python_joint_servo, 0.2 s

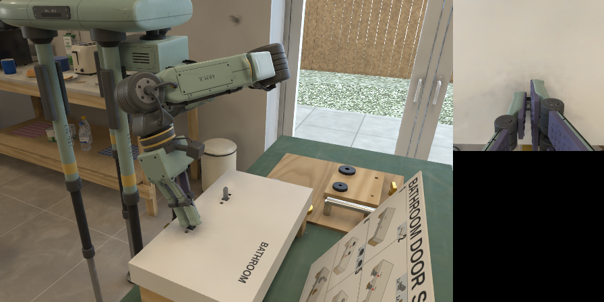R joints 15 112 86 105 88 97 -111, 471 -460 141, 37 -5 -93, -15 -99 -1, 4. Torso joints 591. Base. Camera 710 -949 529, -29 86 -42, 95 32 -1
arm.servo_j([0.269, 1.953, 1.494, 1.832, 1.533, 1.694, -1.943])
arm.gripper.move(0.004)
torso.move(0.591)
base.move(0.000, 0.000, 0.000)

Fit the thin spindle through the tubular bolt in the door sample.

arm.gripper.move(0.015)
